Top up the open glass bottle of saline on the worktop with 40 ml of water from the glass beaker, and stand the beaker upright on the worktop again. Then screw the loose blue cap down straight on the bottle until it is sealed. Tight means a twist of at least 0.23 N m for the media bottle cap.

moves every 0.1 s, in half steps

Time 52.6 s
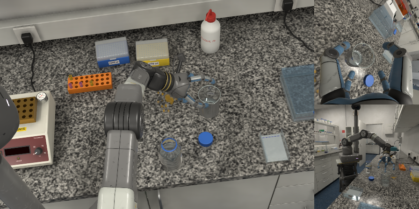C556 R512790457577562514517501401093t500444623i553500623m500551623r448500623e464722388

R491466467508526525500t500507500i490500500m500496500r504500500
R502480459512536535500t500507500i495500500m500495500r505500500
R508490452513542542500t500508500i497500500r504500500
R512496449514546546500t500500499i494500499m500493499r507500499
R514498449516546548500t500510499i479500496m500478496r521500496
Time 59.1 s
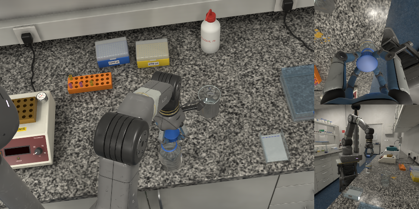C556 R488777411501600501445501416041t500474622i527500622m500528623r474500623e470686355

R486496488
R497498494500498502500
hold
R502498498
hold
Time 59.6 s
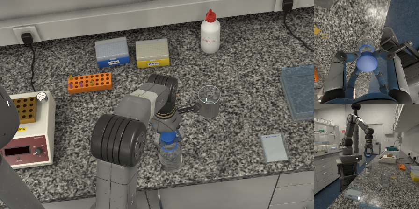C556 R487777410500600500447500415041t500474622i527500622m500528623r474500623e469685354

hold
R500498498
hold
R500498498
hold
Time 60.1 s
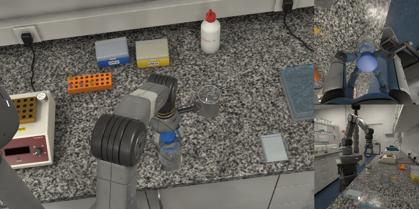C556 R486777410500600500447500415041t500474622i527500622m500528623r474500623e469685354

hold
R499510492515500495500
R496522488531500491500
R496520486535500488500
R498514488529500489500
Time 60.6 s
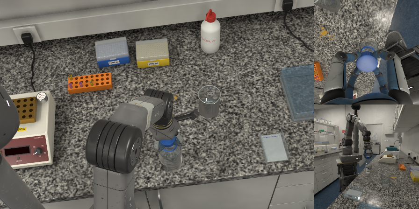C556 R486781409505598517447517417041t500474622i527500622m500528623r474500623e467682348

R499512492517500495500
R500512498
R502508502502500500500
R503502504
R503500504
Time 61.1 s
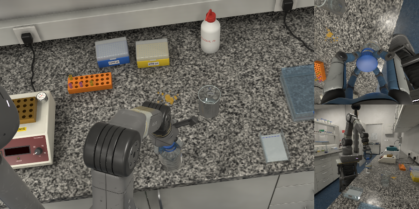C556 R486784410508597525448525419040t500474622i527500622m500528623r474500623e467682347

R503500504498500500500
R503502504488500504500
R503506506477500508500
R503510506469500509500
R502512502471500509500
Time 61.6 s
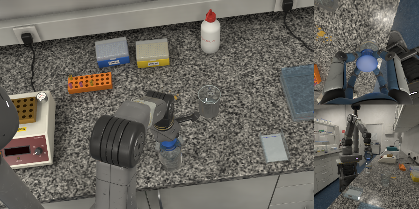C556 R487785411503599510447510416040t500474622i527500622m500528623r474500623e469686354

R502512500481500507500
R501510496490500504500
R499506496
hold
hold
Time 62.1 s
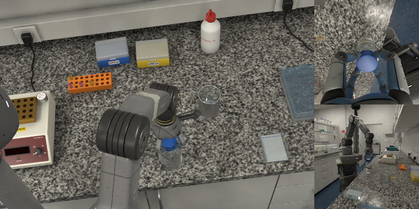C556 R487787411500600500447501415040t500474622i527500622m500528622r474500622e471688359

R500506498500526500500
R500506498500554500500
R500506498500576500500
R500508498500594500500
R500508498500602500500
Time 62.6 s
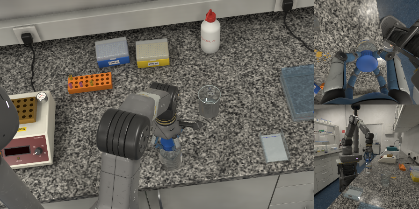C556 R487787411500600500412500453040t500474622i527500622m500528622r474500622e471688359

R502508498500602500500
R502510498500604500500
R499510496500604500500
R499510496500604500500
R500512498500604500500
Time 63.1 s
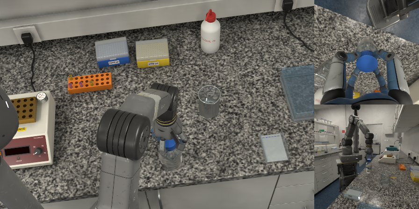C556 R487787411500600500410500544040t500474622i527500622m500528622r474500622e471688359

R500512498500604500500
R499512496500602500500
R499512496500604500500
R500514498500604500500
R499514496500604500500
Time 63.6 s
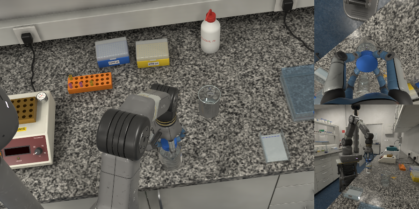C556 R487788411500600501484499599040t500474622i527500622m500528622r474500622e471688359

R499514496500602500500
R500516498498604500500
R500516498498602500500
R499516496500604500500
R499516496500604500500
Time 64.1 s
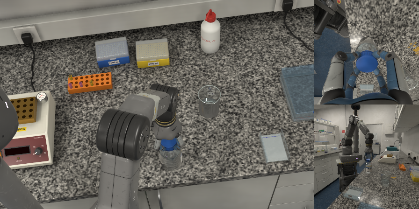C556 R486788411500600501570499571040t500474622i527500622m500528622r474500622e471688359

R499518496500604500500
R500518498498602500500
R500520498498604500500
R499520496500604500500
R499520496500602500500
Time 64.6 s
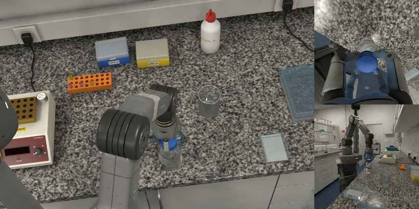C556 R486788411500600501599500485040t500474622i527500622m500528622r474500622e471689359

R500522498498602500500
R500522498498596500500
R499522496498588500500
R501522496500578500500
R502522498500564500500
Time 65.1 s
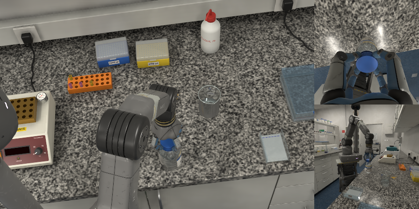C556 R486788411500600501557501418040t500474622i527500622m500528622r474500622e471689360

R502522498498540500500
hold
hold
hold
R501510496
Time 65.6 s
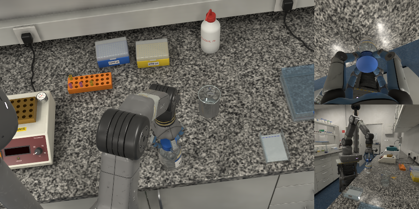C556 R486788411500600501542501409040t500474622i527500622m500528622r474500622e471689360

R501498496498500500500
R499498496
R499498496
hold
hold
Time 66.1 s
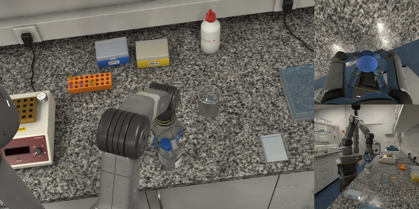C556 R486788411500600500543500410040t500474622i527500622m500528622r474500622e471689359

hold
hold
hold
hold
Rt500515494i478500491m500478491r522500491
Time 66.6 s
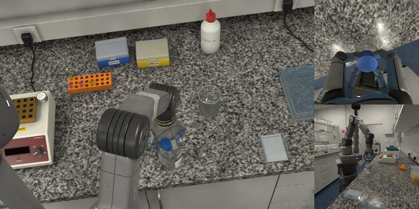C556 R486788411500600500542500409040t500474622i527500622m500528622r474500622e471688359

Rt500501500i499500500m500499500r501500500
Rt500498500i502500500m500502500r498500500
Rt500496500i503500500m500504500r496500500
Rt500490500i510500500m500510500r489500500
R501500496t500485500i514500500m500514500r486500500
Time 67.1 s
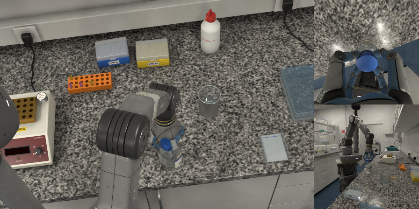C556 R486788411500600500542500409050t500469623i531500623m500533623r469500623e471688359

Rt500489500i511500500m500509500r489500500
Rt500495500i506500500r494500500
Rr498500500
hold
R499492496
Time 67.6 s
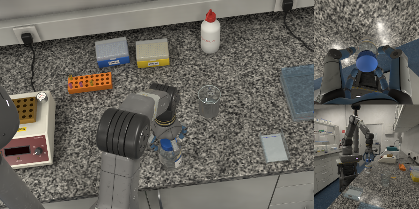C556 R486788411500600500542500409069t500459623i541500623m500542623r459500623e471689359

R499482496
R499466492506500499500
R498448486514500496500
R494438477523500492500
R490436465535500490500
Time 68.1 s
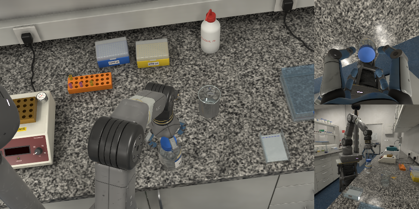C556 R486780409502600507542505410069t500459623i541500623m500542623r459500623e467683349

R487438459542500487500
R487440459542500487500
R488450465537500490500
R494464475527500492500
R498478486515500495500
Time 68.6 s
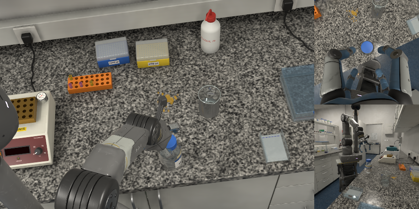C556 R483764400513589543545534417069t500459623i541500623m500542623r459500623e458678320

hold
R502498500500500500500
hold
hold
hold
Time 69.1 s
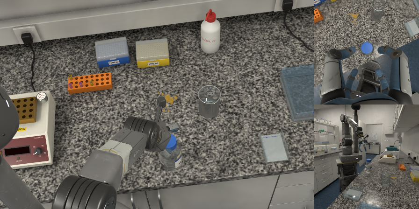C556 R483763400514588545545535418069t500459623i541500623m500542623r459500623e458678318

hold
hold
hold
hold
hold
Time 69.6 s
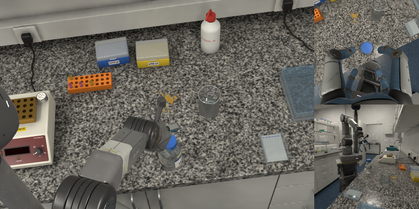C556 R483763400514588545545535418069t500459623i541500623m500542623r459500623e458678318

hold
hold
hold
hold
hold
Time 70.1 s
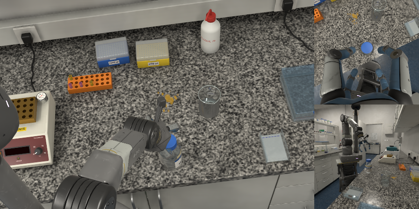C556 R483763400514588545545535418069t500459623i541500623m500542623r459500623e458678318

hold
hold
hold
hold
hold
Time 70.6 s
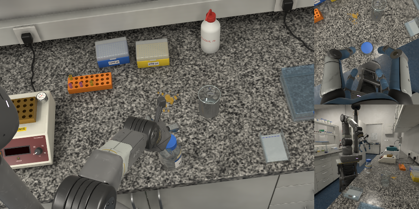C556 R483763400514588545545535418069t500459623i541500623m500542623r459500623e458678318

done
